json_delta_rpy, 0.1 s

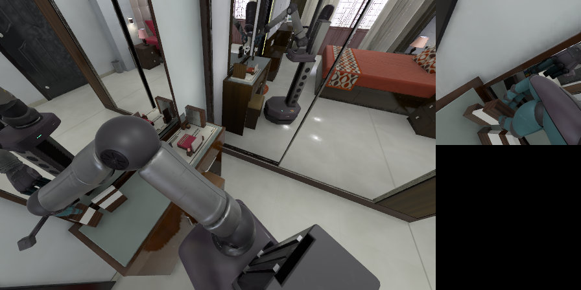R 490 436 179, 12 -13 -98, 71 70 0, 13, tips 15 31 124, 24 59 126, 6 60 125, -10 41 58, -21 41 53. Base. Head -38 48. Camera 4 108 775, 53 -41 -75, -61 -79 0

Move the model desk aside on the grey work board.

{"arm": {"position": {"x": -1.5, "y": -0.6, "z": 1.7}, "rotation": {"roll": -0.1, "pitch": 0.1, "yaw": 1.0}, "grip": 0.00}}
